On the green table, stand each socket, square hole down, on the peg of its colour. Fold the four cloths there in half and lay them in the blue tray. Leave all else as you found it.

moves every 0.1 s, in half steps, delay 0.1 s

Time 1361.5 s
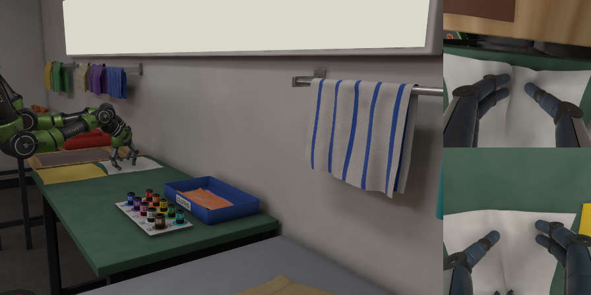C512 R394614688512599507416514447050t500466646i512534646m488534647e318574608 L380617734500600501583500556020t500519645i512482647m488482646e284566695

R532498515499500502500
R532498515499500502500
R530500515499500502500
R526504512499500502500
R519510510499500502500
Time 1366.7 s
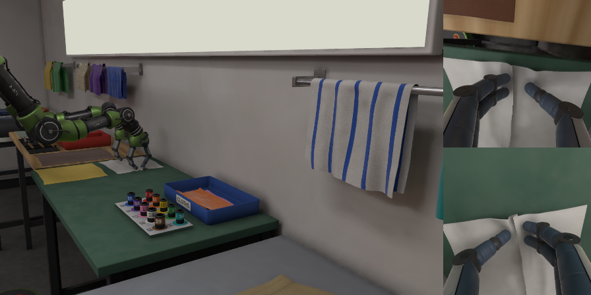C512 R406617695496600497415495447017t500483645i512516646m488517646e334564623 L380617734496600497583505556020t500519646i512482647m488482647e286565696

Lt500501500
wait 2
Rt500504500i500496500m500496500 Lt500495500i500506500m500506500
R498500499 L495500497
R495502497t500504500i500496500m500495500 L493502496i500506499m500506499
Rt500505500i500496500m500495500 L490502494t500494500i500506500m500506500
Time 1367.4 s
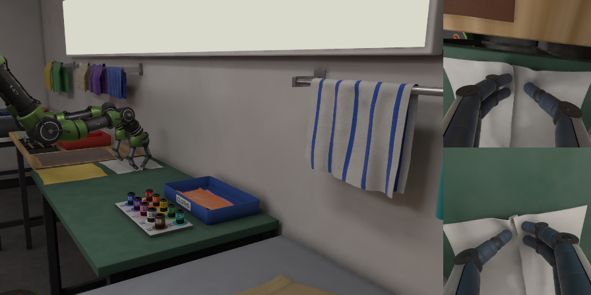C512 R406617695496600497415495447012t500485645i512514646m488514646e334564623 L380617734496600497583505556015t500517646i512486647m488485647e286565696

R493500496i500496500m500495500 L490502494i500506500m500506500
R493500496t500505500i500496500m500495500 L490502494t500494500i500505500m500505500
R493502496t500505500i500496500m500495500 L492500494i500506499m500506499
Rt500506500i500496500m500495500 L493502496t500499499i500506499m500506499
R495502497t500506499i500495500m500495500 Li500506500m500505500
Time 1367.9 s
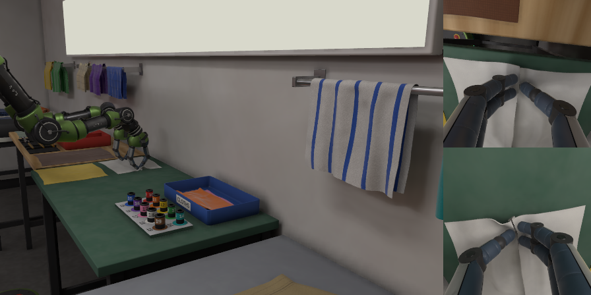C512 R405617694496600497415495447002t500489646i512509646m488508647e334565623 L379617734496600497583505556002t500512646i512493647m488493647e285566696

Rt500501499i500495500m500494500 L496500499i500505500m500505500
Ri500494500 Lt500495499i500502499m500501499
R498502499i500493499m500495499 Lt500489496i500505496m500504497
Rt500508497i500496497m500495497 Lt500485494i500508495m500508495
Rt500513495i500493496m500492496 Lt500486494i500509496
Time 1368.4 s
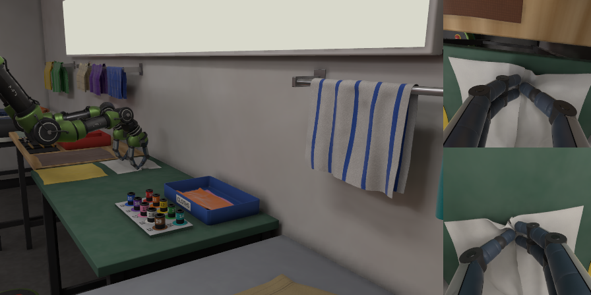C512 R405617694496600497415495447000t500489646i512505648m488503648e333565623 L378617733496600497583505556000t500511645i512498646m488497646e285566696

Rt500517492i500490494m500490494
Rt500515493 Li500507497
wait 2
R500498498 L498498499
R500494498 L498496499
R498490499 L500492498
R498486499 L500488498
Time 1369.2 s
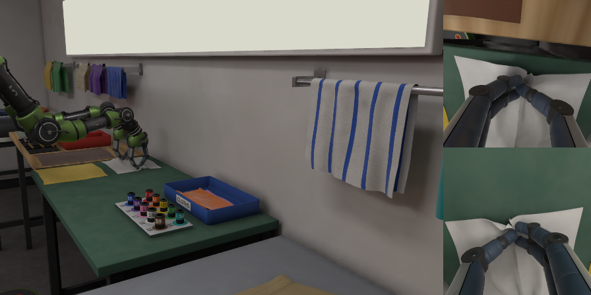C512 R405616694496600497415495447000t500492645i512505647m488503646e333565623 L378616733496600497583505556000t500506644i512499646m488499645e285566696

R498482500 L500482498
R498480500 L500480498
R498478500 L501478498m500507497
R496480501 L502478500
R498480500 L502478500
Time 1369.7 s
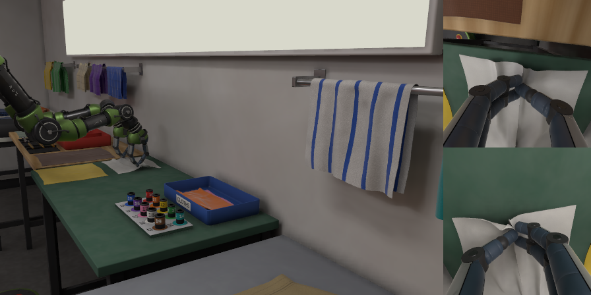C512 R405613694496600497415495447000t500493645i512505647m488502646e334565623 L378613733496600497583505556000t500506644i512499645m488499645e285565696

R498480500 L500480500
R498480500 L500482498
R498482499 L500484498
L500488498t500497499i500502499m500502499
Lt500501500i500499500m500499500
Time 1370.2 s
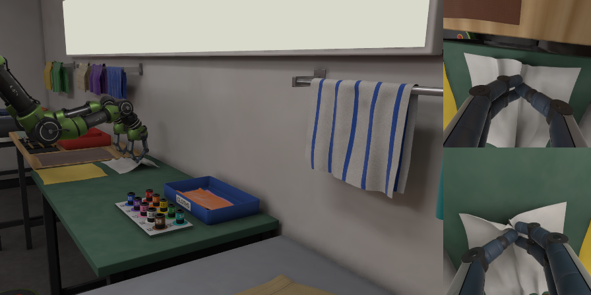C512 R405609695496600497415495447000t500493645i512505647m488502646e334564623 L379609733496600497583505556000t500506644i512499645m488499645e286565696

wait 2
R498498500 Lt500499500
hold
Lt500504501i500495501m500495501
L500500500t500512501i500485501m500485501
L503504503499500502500t500518501i500480501m500479501
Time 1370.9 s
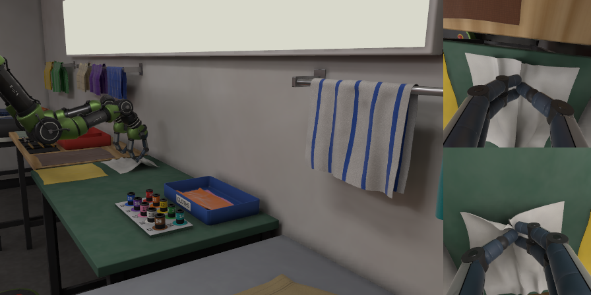C512 R405608695496600497415495447000t500493645i512505647m488502646e334564624 L379608733496600497583505556000t500508644i512497646m488497646e286565696

L503506505i500482500m500482500
L504508507497498505500m500489500
L504508507
L506510507497500505500
L503512505
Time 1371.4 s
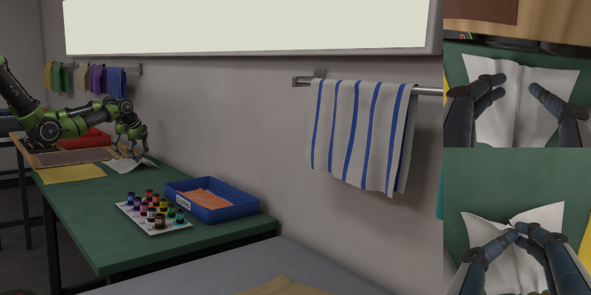C512 R405608695496600497415495447000t500493645i512505647m488502646e334564624 L380610735493600495582508556033t500526645i512476646m488475646e289563697

L503514503
L500514502
L498514500
L498514499
L498514499
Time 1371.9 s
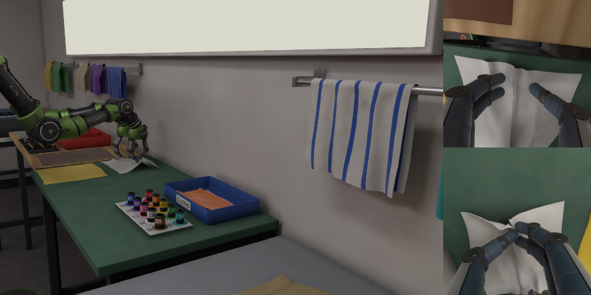C512 R405608695496600497415495447000t500493645i512505647m488502646e334564624 L381613736491599494583510556034t500526645i512475646m488475646e290562698

L500512498
L500508498
L498504499
hold
hold
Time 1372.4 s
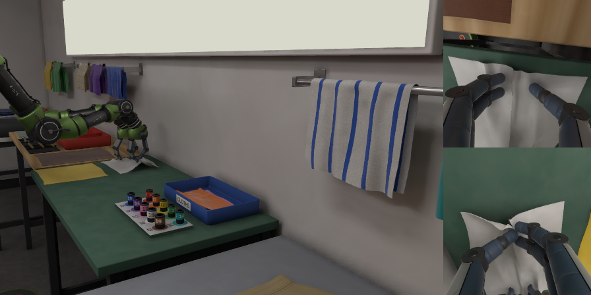C512 R405608695496600497415495447000t500493645i512505647m488502646e334564624 L381616735492599494583510556034t500526645i512475646m488475646e290562698

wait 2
L500500498
L500502498
L500504498
L498502499
L493502496
L490502494
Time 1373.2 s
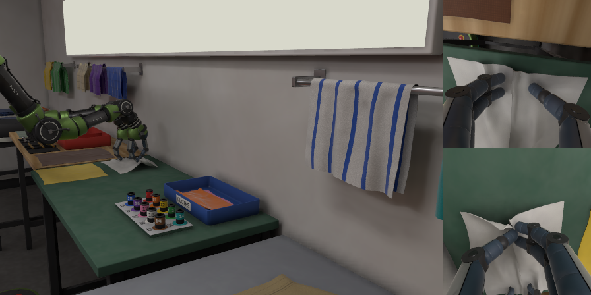C512 R404608695496600497415495447000t500493645i512505647m488502646e334564624 L381617736492600495583510556033t500525645i512475646m488475646e290562698

L488502493t500501500
L487502491
L486502491t500499500
L486502491
L486502491
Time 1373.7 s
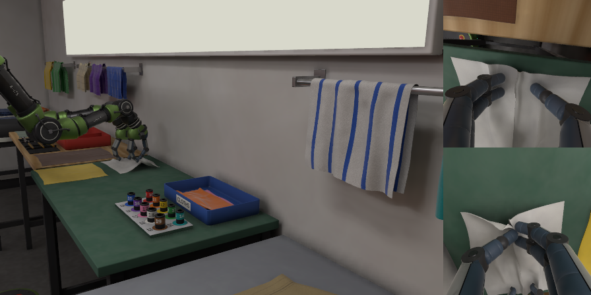C512 R405608695496600497415495447000t500493645i512505647m488502646e334564624 L380616735492600495583509556036t500528645i512475646m488475646e288564697

L488502493
L488502493t500498500
L488502493
L486502491t500496499i500503499m500503499
L488502493t500493498i500505499m500505499
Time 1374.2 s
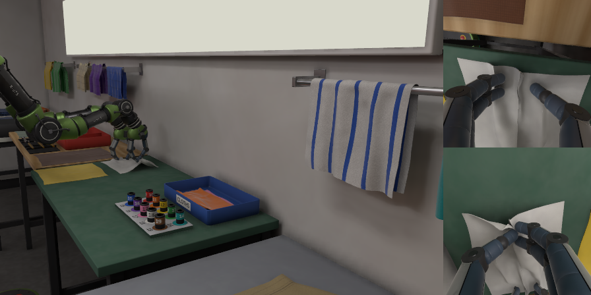C512 R405608695496600497415495447000t500493645i512505647m488502646e334564624 L377616733492600495583509556035t500527645i512475646m488475646e286565696

hold
hold
Lt500499500
Lt500501501
Li500500501m500499501
Lt500498500i500502500m500502500
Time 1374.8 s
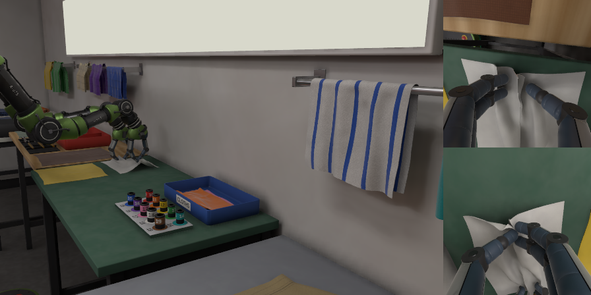C512 R405608695496600497415495447000t500493645i512505647m488502646e334564624 L376617732492599494583510556025t500521644i512480646m488479646e285566696

L498498500501498498500t500493498i500506499m500506499
L498498500503498495500t500490497i500509498m500509498
L500498500504500493500t500491497i500508498m500508498
L500498498504500493500t500493498i500506498m500507498
L500498498504500493500t500495499i500505499m500505499
L500498498505500495500t500496500m500504500
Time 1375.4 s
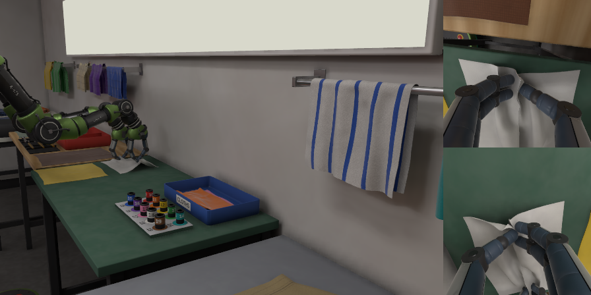C512 R405608695496600497415495447000t500493645i512505647m488502646e334564624 L376617733495600497583506556005t500511641i512489644m488489644e283567695

L500498500t500497500i500503500m500503500
Lt500496499i500504499m500504499
Li500505499m500505499
L498498499t500496499
hold
Lt500495498i500505498
Lt500494498m500505498
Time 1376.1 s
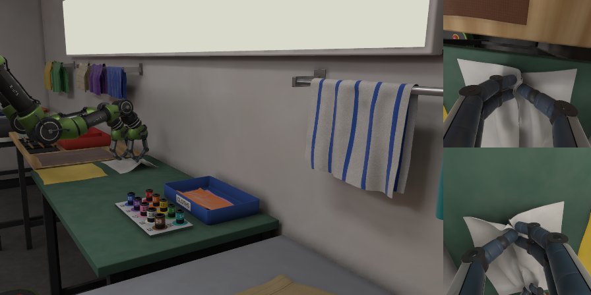C512 R405608695496600497415495447000t500493645i512505647m488502646e334564624 L376616733497600499583503556000t500508642i512491645m488491645e282567694

hold
Li500506498
hold
Lm500506498
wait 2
L498496499
L500492498
R498494499 L501484498
R498492499 L504478499
R496488499 L504470499500500498500
R495484497502498500500 L503466497t500494498
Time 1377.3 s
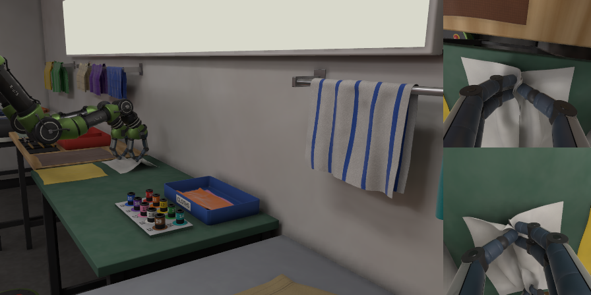C512 R404608695496600497415495447000t500493645i512505647m488502646e334564624 L377614732497600499583503556000t500508642i512491645m488491645e282567694

R495480497 L501464498
R495476497501500498500 L502464500501500498500
R495470497 L502464500i500507498
R495466497501500498500 L502464500501500498500
R497464497501500498500 L502464500501500498500m500507498
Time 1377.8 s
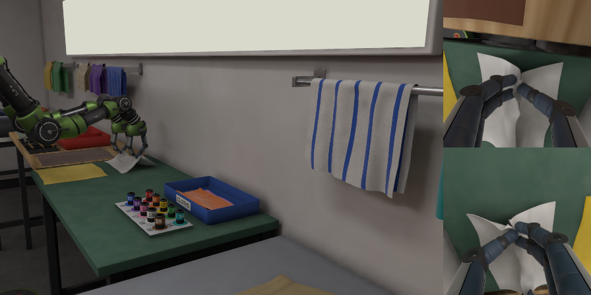C512 R404603695497600498416496446000t500493645i512505647m488502646e333565623 L378607732499600499583501556000t500508643i512491645m488491645e283567695

R497462497501500498500 L500464498t500493497
R497462497 L500462498
R495462497501500498500 L498462499i500507497m500507497
R498464499 L500464498t500492497
R497464497 L497464497
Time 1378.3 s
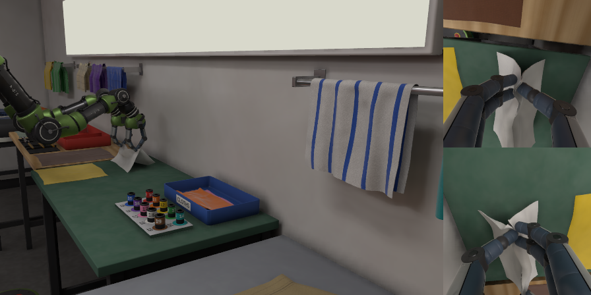C512 R403595694499600499416498446000t500493645i512505647m488502646e334564624 L378599732500600500583500556000t500508643i512492645m488492645e284566695

R497462497 L499462496
R497462497 L497464497
R497464497501502498500 L497464497
R496466493 L497466495
R495466489 L498466490
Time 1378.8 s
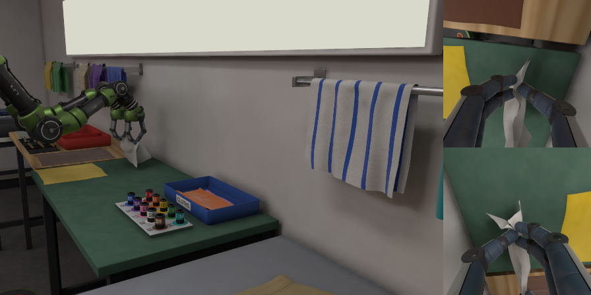C512 R403587694500600500415500447000t500493645i512505647m488502646e334563625 L378591732500600500583500556000t500508643i512492645m488492645e286565695

R497466486 L497466486
R498466482500502500500 L496466482
R495468479 L495466479500502500500
R494470477498504500500 L494470477
R494474475 L494472475
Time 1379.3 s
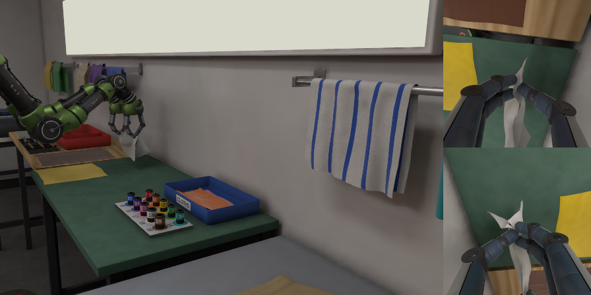C512 R403581691500600500415500448000t500493645i512505647m488502646e335563624 L378584729500600500583500556000t500508643i512492645m488492645e288564695

R496476474 L494476475
R495480472500502500500 L495480472
R495484470500504500500 L495484470
R494486466 L494486466
R496486466500504500500 L494486465
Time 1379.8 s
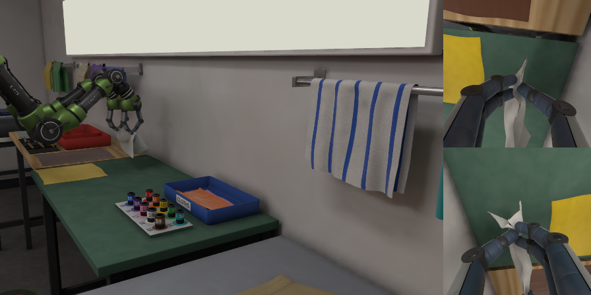C512 R402575685500600500414500450000t500493645i512505647m488502646e335564623 L377579723500600499583500556000t500508643i512492645m488492645e288564693

R494488465500504500500 L495488464500502500500
R494490465500506500500 L495490464
R494492465 L495492464
R495494464500504500500 L494494465
R496496466500504500500 L494496466
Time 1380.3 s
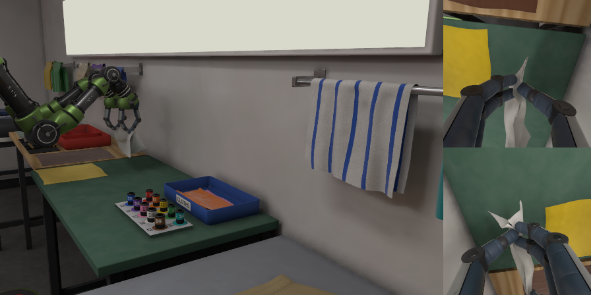C512 R401573678500600500412500453000t500493645i512505647m488502646e334566619 L376577716500600500584500555000t500508643i512492645m488492645e288565690

R494496468 L494498468
R495496472 L495496472
R495498479498502500500 L495498479
R496500484 L497498486
L496498493
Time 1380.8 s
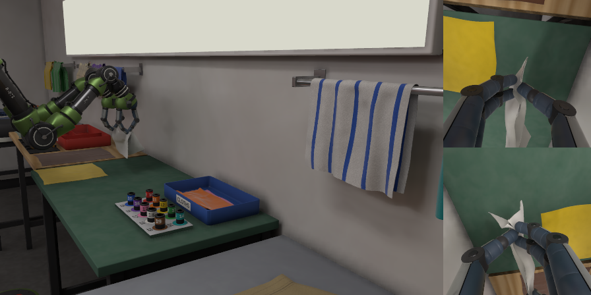C512 R401572671500600500411500455000t500493645i512505647m488502646e333568616 L375576709500600500584500555000t500508643i512492645m488492645e287565687

L497498497
hold
hold
hold
hold
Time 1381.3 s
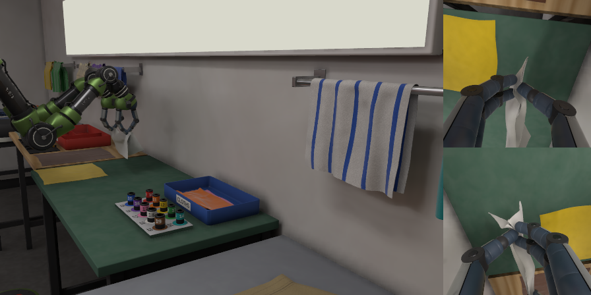C512 R400573669500600499411500455000t500493645i512505647m488502646e333568616 L375576708500600500584500555000t500508643i512492645m488492645e287565687

hold
R498498499502500500500
hold
hold
R498498500
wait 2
B500496500
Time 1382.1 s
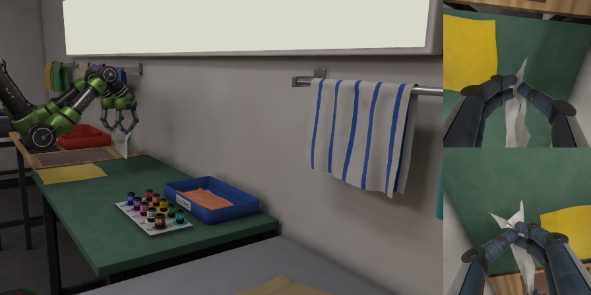C512 R400573669500600500411500455000t500493645i512505647m488502646e332568615 L375576708500600500584500555000t500508643i512492645m488492645e287565687

B500489500
B500482500
B500475500
B500468500
B500462500
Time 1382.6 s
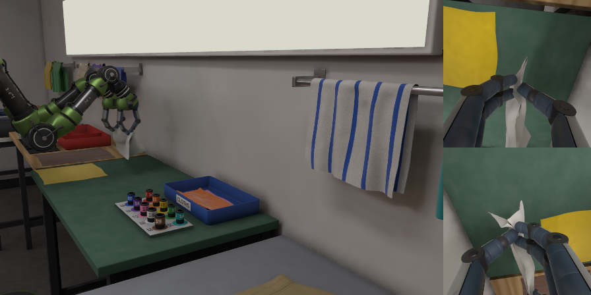C512 R404572664500600500411500455000t500493645i512505647m488502646e336568609 L379576702500600499584500555000t500508643i512492645m488492645e291565681

B500456500
B500451500
B500446500
B500442500
B500438500
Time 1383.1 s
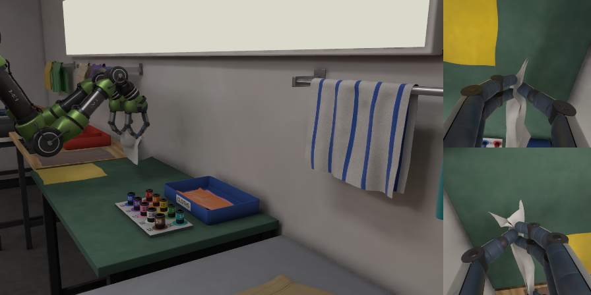C512 R416572646500600500411500455000t500493645i512505647m488502646e350568589 L390576684500600499584500555000t500508643i512492645m488492645e305565660

B500435500
B500433500
B500432500
R498498499 B500431500
B500431500
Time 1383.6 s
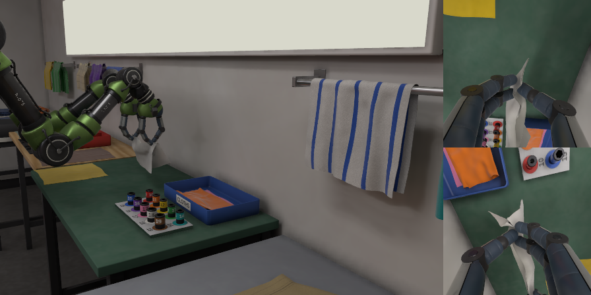C512 R437572613500600500411500455000t500493645i512505647m488502646e369568559 L412576651500600500584500555000t500508643i512492645m488492645e324565631

B500431500
B500433500
B500436500
B500439500
B500442500
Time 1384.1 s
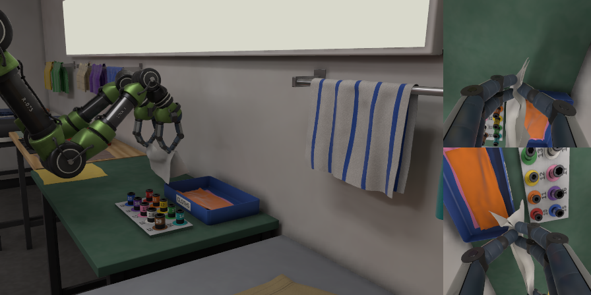C512 R457572582500600500411500455000t500493645i512505647m488502646e389568528 L432576620500600500584500555000t500508643i512492645m488492645e344565600

B500447500
B500452500
B500458500
B500463500
B500470500
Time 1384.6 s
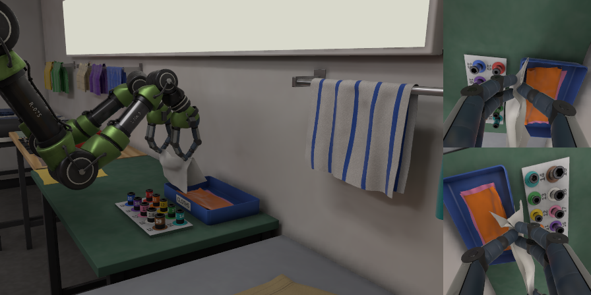C512 R472573558500600501411500455000t500493645i512505647m488502646e404568505 L447576597500600500584500555000t500508643i512492645m488492645e359565576

B500476500
B500483500
B500491500
hold
hold
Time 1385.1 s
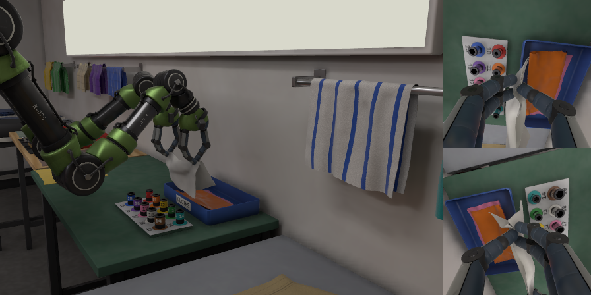C512 R479573549500600501411500455000t500493645i512505647m488502646e410568495 L453576587500600500584500555000t500508643i512492645m488492645e365565567

hold
hold
hold
hold
hold
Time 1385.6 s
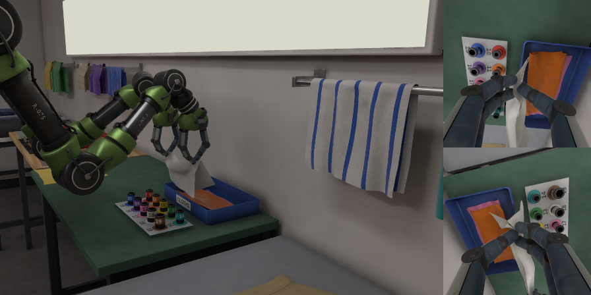C512 R478572549500600500411500455000t500493645i512505647m488502646e410568495 L453576588500600499584500555000t500508643i512492645m488492645e365565567

hold
hold
R498500500499500502500 L496500501499500502500
R498502499496502507500 L498502499
R498502499495504512500 L498502499497500505500
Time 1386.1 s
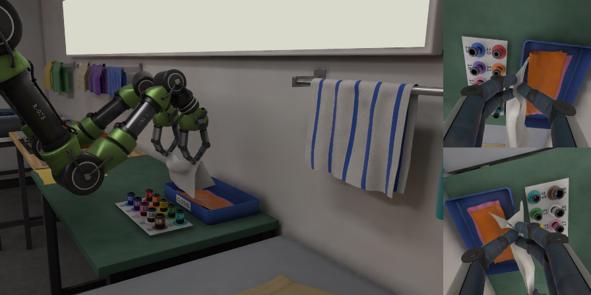C512 R478573549500600500411500455000t500493645i512505647m488502646e411568495 L453576587500600499584501555000t500508643i512492645m488492645e365565567

R498504499493504514500 L498504499495500505500
R498504499494504516500 L496504499496500507500
R495504497492504516500 L496504499496500507500
R495506497492504516500 L495504497496500507500
R497506497492504516500 L495504497496500507500
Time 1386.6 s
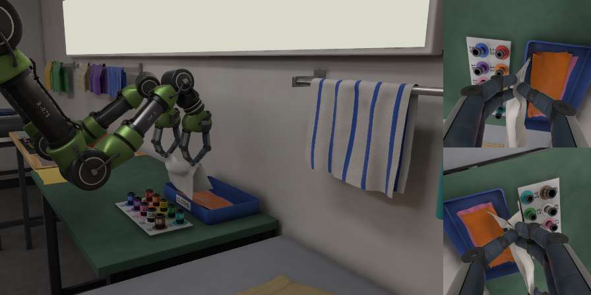C512 R478574549489599495410487458000t500493645i512505647m488502646e414565498 L453577587495600496583506555000t500508643i512492645m488492645e367564567

R497506497492504518500 L496504499496500507500
R498504499492506518500 L496504499494500510500
R498504499494506516500 L496506499494500510500
R496506499494504516500 L497506497496502507500
R496506499494504516500 L497506497496502507500
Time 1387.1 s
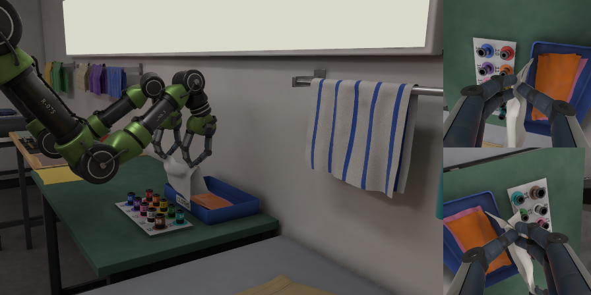C512 R477575548475596489411473463000t500493645i512505647m488502646e419562501 L452578587488599492583514554000t500508643i512492645m488492645e369563568

R495504497494504516500 L495504497496500507500
R497502497495504514500 L496502499496500507500
R497502497497502511500
R498502499498502507500 L498500499499500502500
hold
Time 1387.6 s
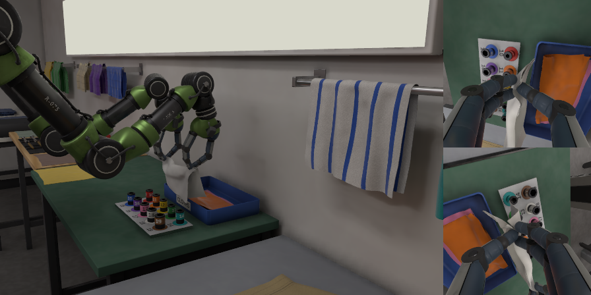C512 R477577548464592486414461467000t500493645i512505647m488502646e422560502 L452580586483598489582520553000t500508643i512492645m488492645e371562569

hold
hold
hold
hold
hold
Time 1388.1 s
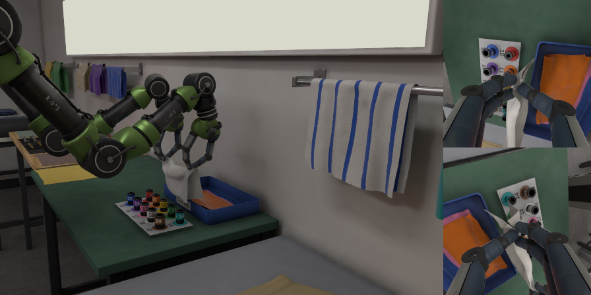C512 R477577548462591486415460467000t500493645i512505647m488502646e423559502 L451580586482598489582521553000t500508643i512492645m488492645e371561569

hold
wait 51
R496500499 L496500499
R493502498 L494502499
R488506495 L491506498498500500500
R486512493498500500500 L489510497
